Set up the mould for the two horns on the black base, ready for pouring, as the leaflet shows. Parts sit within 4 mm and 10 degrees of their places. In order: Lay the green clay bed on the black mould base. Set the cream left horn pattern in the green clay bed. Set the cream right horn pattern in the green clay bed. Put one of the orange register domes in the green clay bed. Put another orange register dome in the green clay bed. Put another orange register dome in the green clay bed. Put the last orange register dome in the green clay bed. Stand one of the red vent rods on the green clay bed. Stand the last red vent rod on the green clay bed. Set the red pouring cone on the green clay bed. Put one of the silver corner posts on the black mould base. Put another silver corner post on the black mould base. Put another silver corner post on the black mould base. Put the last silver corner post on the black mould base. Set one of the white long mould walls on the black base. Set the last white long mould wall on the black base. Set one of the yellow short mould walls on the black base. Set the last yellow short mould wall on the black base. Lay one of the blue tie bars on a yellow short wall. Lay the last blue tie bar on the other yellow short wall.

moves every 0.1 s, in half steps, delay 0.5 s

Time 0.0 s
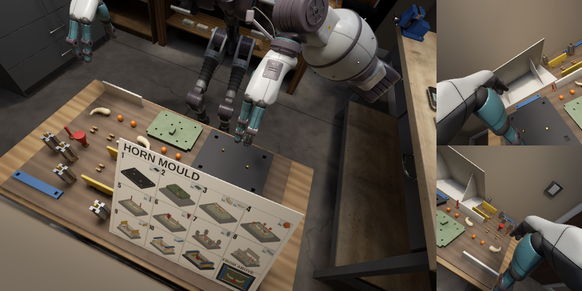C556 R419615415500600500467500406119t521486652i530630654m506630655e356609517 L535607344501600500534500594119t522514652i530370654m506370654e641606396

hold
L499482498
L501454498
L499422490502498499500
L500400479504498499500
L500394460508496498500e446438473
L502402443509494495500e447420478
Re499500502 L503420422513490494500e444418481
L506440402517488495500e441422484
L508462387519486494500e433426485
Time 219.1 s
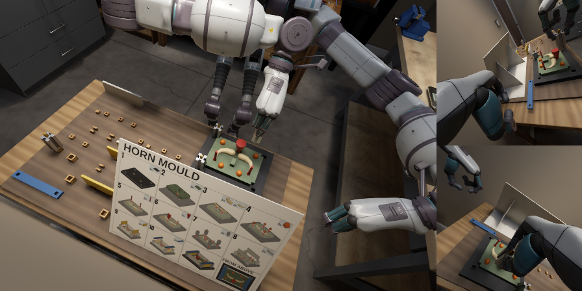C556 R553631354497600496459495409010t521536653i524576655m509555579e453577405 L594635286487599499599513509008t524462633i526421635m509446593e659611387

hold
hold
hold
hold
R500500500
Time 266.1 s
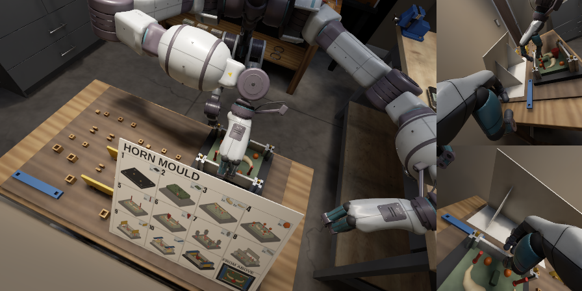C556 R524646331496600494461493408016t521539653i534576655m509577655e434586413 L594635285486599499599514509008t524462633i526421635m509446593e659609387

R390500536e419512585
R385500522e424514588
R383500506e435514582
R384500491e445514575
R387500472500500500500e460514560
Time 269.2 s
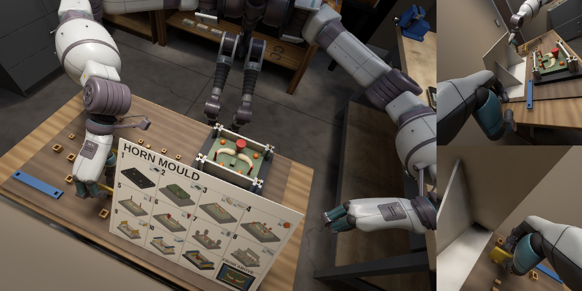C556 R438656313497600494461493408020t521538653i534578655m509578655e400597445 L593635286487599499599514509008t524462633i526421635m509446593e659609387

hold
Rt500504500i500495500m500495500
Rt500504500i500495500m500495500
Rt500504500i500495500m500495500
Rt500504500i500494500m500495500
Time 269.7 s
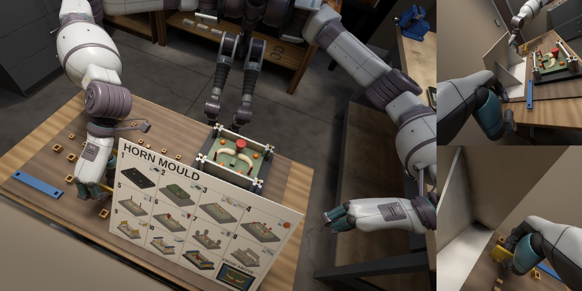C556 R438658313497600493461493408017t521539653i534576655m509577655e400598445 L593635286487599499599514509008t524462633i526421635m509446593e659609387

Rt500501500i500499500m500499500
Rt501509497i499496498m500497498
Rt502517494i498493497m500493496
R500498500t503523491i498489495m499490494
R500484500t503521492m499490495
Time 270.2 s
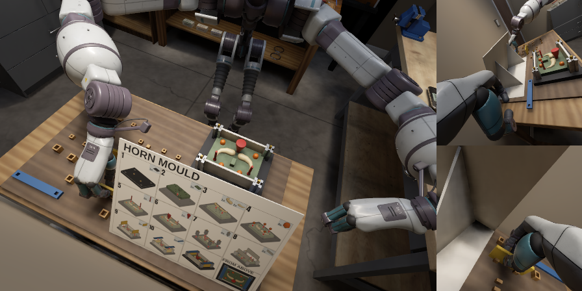C556 R438658313497600493461493408005t521544654i534570655m509570655e400598445 L593635286486599499599514509008t524462633i526421635m509446593e659609387

R501466502i498488496m499489495
R501442510500496500500e493476512
R503426524500492500500i497489496e487470525
R507420552500482500500e473470548 Le501500502
R514424575500474500500e463474570
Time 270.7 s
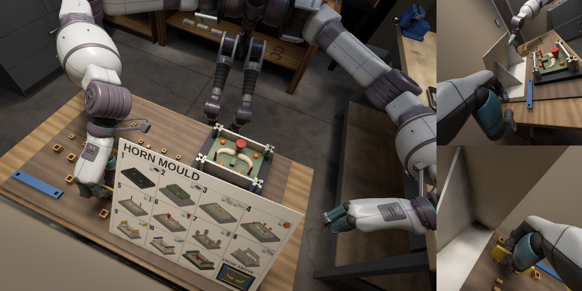C556 R438658313497600494461493408002t521546653i534569654m509569654e400598445 L593635286487599499599514509008t524462633i526421635m509446593e659609387

R518442593500466500500e457488580
R525454595499462498500e458500582
R530470591502460499500e467504577
R534476584502460499500e472504567
R540484578502460499500e479502556
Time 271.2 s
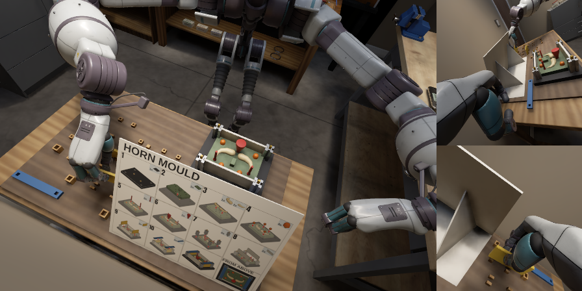C556 R439642321497600493470492405002t521546653i534568655m509569654e398592451 L594635285486599499599514509008t524462633i526421635m509446593e659609387

R545486572501460498500
R551492564504460499500
R553496557504460499500
R559500549502460499500
R563500542501460498500
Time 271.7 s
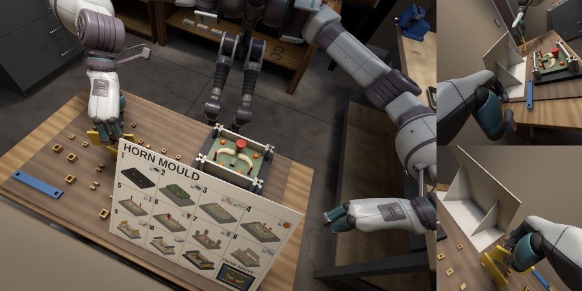C556 R447632343499600492503492400002t521546653i533568655m509569654e388591471 L593635286486599499599514509008t524462633i526421635m509446593e659610387

R569500535501460498500
R573502528502460499500e506498477
R579504520502460499500e510494465
R583504512502460499500e515494454
R585504506502460499500e522496441
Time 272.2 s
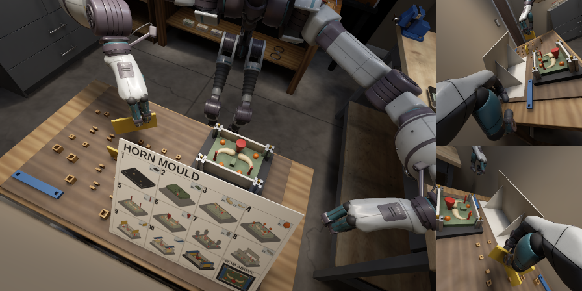C556 R461630359502600492537492407002t521546653i533568655m509569654e385593479 L593635286486599499599514509008t524462633i526421635m509446593e659610387

R589504498502460499500e526496434
R595506490501462498500e532498426
R598508485499462498500e540504417
R596510479500464500500e545506413
R590512479500468500500e547504419
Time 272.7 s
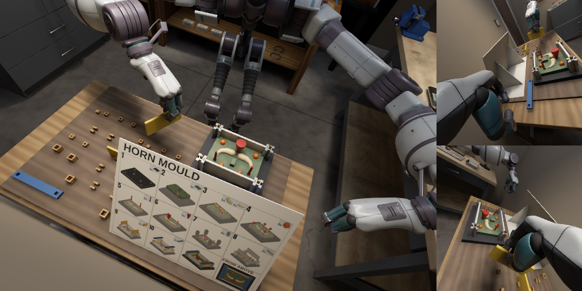C556 R483631365504600494570493429002t521546653i533568655m509569654e388592470 L593635286487599499599513509008t524462633i526421635m509446593e659610387

R568518482500476500500e539510436
R544516487499484498500e527510458
R519512494e515506479
hold
R498500501500500500500
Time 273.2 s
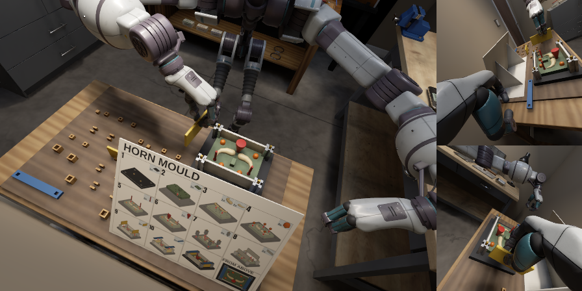C556 R507633361506600497589493455002t521546653i533568655m509569654e399592449 L593635286487599499599513509008t524462633i526421635m509446593e659610387

hold
R500500500
hold
hold
hold
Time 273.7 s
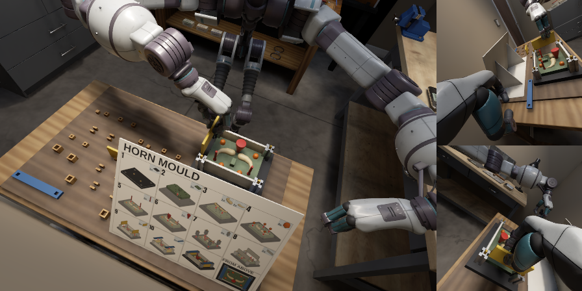C556 R512635359507600497592493461002t521546653i533568655m509569654e402593443 L593635286487599499599513509008t524462633i526421635m509446593e659610387

R502500501
R507502502500502500500
R509502502
R506500500
R502500501
R500506500
R500510500
R500512500
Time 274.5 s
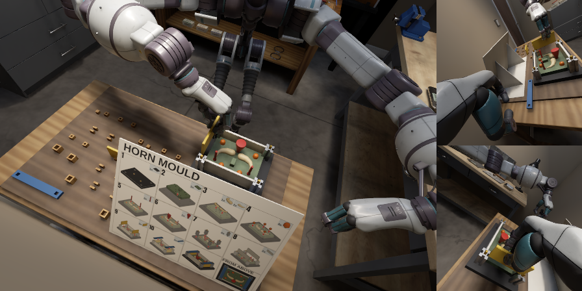C556 R513635359507600497592493461002t521546653i533568655m509569654e402593443 L593635286487599499599514509008t524462633i526421635m509446593e659610387

R500512500
R500512500
R500512500
R500510500
R500510500
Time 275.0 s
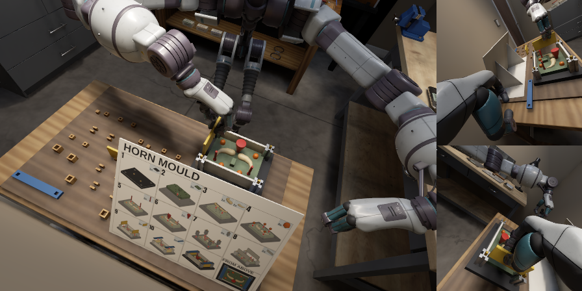C556 R514637359507600497592493461002t521546653i533568655m509569654e403594443 L593635286487599499599514509008t524462633i526421635m509446593e659610387

R500510500
R500512500
R500512500
R500512500
R500512500
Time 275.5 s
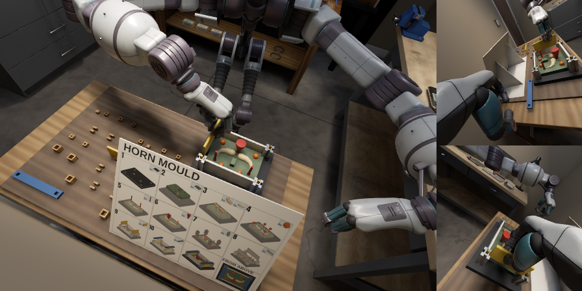C556 R514640359507600497592493461002t521546653i533568655m509569654e402595443 L593635286487599499599514509008t524462633i526421635m509446593e659610387

R500512500
R500510500
R500510500e499496502
R500512500
R500510500
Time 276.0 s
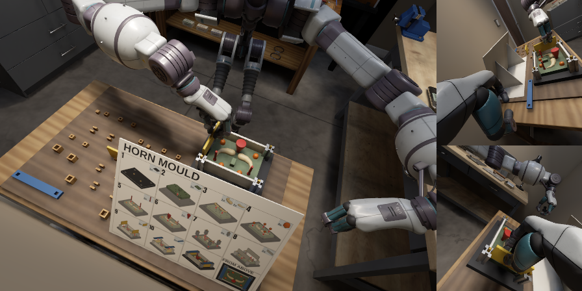C556 R514643359507600497592493461002t521546653i533568655m509569654e402597443 L593635286487599499599514509008t524462633i526421635m509446593e659610387

R501512502
R500510500
R500512500
R500512500
R500512500
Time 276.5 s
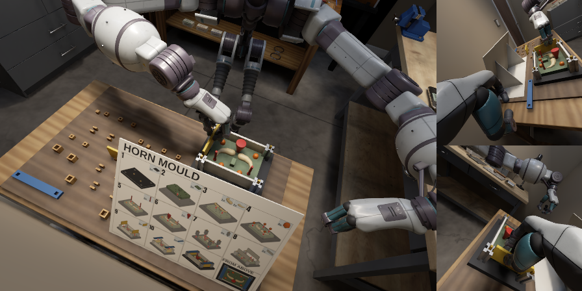C556 R514646359507600497592493461002t521546653i533568655m509569654e402598443 L593635286486599499599514509008t524462633i526421635m509446593e659609387

R500512500
R500512500
R500510500
R500510500
R500510500
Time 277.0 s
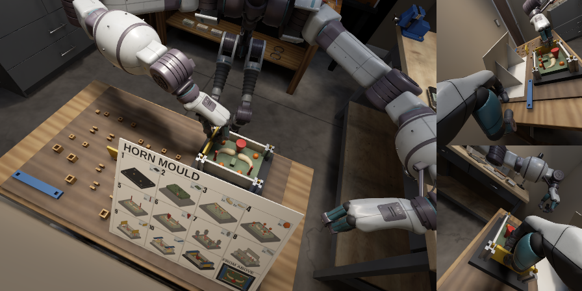C556 R514649359507600497592493461002t521546653i533568655m509569654e402599443 L593635286487599499599514509008t524462633i526421635m509446593e659609387

hold
R500502500
hold
hold
hold
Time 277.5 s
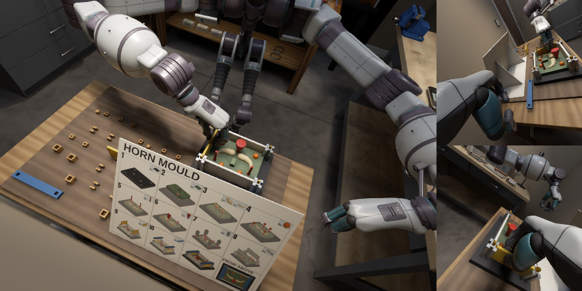C556 R514652359507600497592493461002t521546653i533568655m509569654e402600443 L593635286487599499599514509008t524462633i526421635m509446593e659609387

Rt501515495i499493497m499493496
Rt500504499i500498499m500498499
Rt500499500i500501500m500501500
hold
Rt500499500i499501500m500501500
Rm500501500
R500502500t500497500i500503500m500503500
Rt500496500i500505500m500505500
Ri500503500m500503500
Ri500503500m500503500
R500494500t501500500
R496472499500502500500
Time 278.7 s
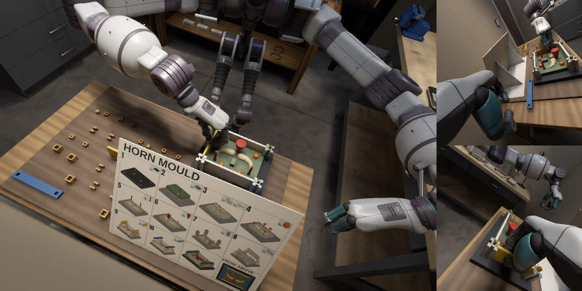C556 R514652359507600497592493461007t521544653i533571655m510571654e402601443 L593635286487599499599514509008t524462633i526421635m509446593e659609387

R489452497500508500500t500499500i500502500m500502500e495470510
R470452492500520500500t500498500i500503500m500502500
R453466489500530500500
R442484486500536500500
R438492483500538500500t500499500
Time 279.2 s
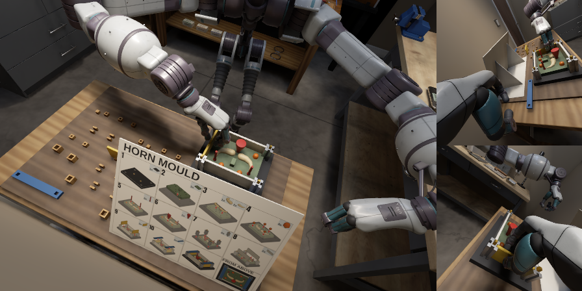C556 R514651359507600497592493460015t522540653i533575655m510576654e402600443 L593635286487599499599514509008t524462633i526421635m509446593e659609387

R440498483500538500500
R441500484498538501500
R441500484498540501500e480490537
R441500484500540500500e481490535
R441500484500538500500e486492529
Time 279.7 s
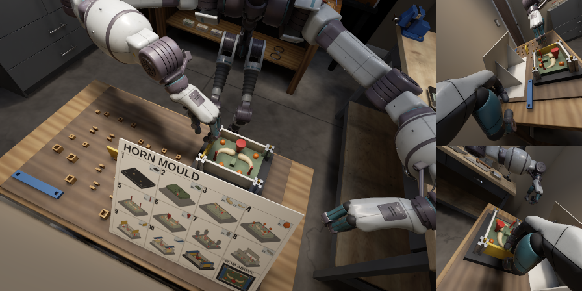C556 R504643356506600496580493441019t521538653i533578655m510578654e398595449 L593635286486599499599514509008t524462633i526421635m509446593e659609387

R441500484500538500500e487496527
R439498485499538502500e489496524
R440502487501538502500e491500519
R441502484501538502500e493496517
R440502483500538500500
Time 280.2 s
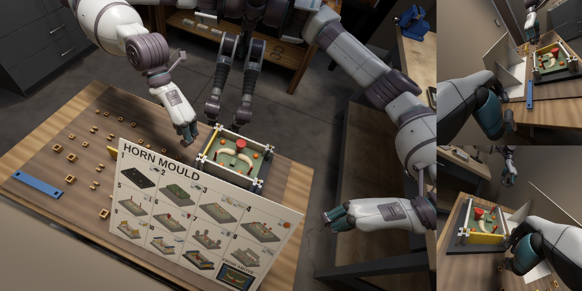C556 R487643352504600494552493415020t521538653i533578655m510578654e392593460 L593635286487599499599514509008t524462633i526421635m509446593e659610387

R441504484498538501500
R441504484499540502500
R443504484501540502500
R443506484501538502500e500496500
R441510484501538502500e500496500
